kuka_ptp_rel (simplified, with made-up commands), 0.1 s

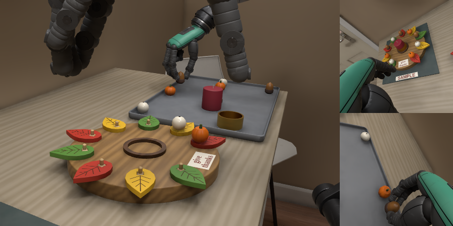R joints 49 100 -60 103 115 -37 -35, 440 -465 56, 0 0 -100, 91 42 0, 15, tips 15 31 124, 24 61 125, 6 61 125, -9 40 60, -21 39 55. L joints 58 78 -29 132 71 -87 47, 440 269 232, 0 0 -100, -100 0 0, 96, tips 15 12 123, 21 -106 124, 4 -106 125, -13 -107 122, -28 -104 102. Torso joints 234. Base. Camera 416 530 282, 4 -95 -32, -100 -7 6

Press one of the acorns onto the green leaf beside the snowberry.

R: PTP_REL {A1 1.64, A2 -0.65, A3 -0.20, A4 3.65, A5 -6.71, A6 -0.13, A7 9.15}
R: GRIP(0.3)
R: SET_thumb({thumb_x -0.4, thumb_y 1.3, thumb_z 0.5})
L: PTP_REL {A1 -0.16, A2 0.02, A3 -0.10, A4 0.03, A5 -0.13, A6 0.14, A7 0.05}
SET_torso({t1 1.0})
